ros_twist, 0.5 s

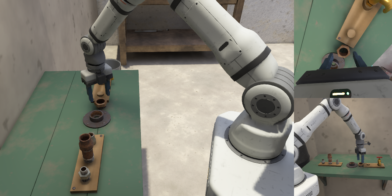R 626 -175 58, 0 0 -100, -61 -79 0, 64. Base. Camera 211 578 647, 22 -78 -58, -96 -28 1

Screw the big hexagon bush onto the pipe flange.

twist: {linear: {x: -0.001, y: -0.003, z: -0.010}, angular: {x: 0.00, y: 0.00, z: -0.69}}
gripper: {position: 0.064}
cmd_vel: {linear: {x: 0.000, y: 0.000}, angular: {z: 0.000}}
